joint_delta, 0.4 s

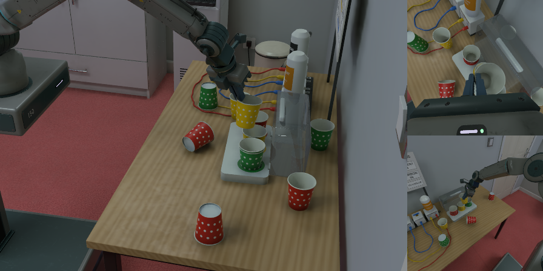R joints 10 51 14 75 20 39 99, 754 56 202, 31 38 -87, 88 -47 11, 4. Torso joints 551. Base. Camera 857 -1207 856, -13 84 -53, 99 17 2

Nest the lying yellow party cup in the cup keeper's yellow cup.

R538538564504566418464496
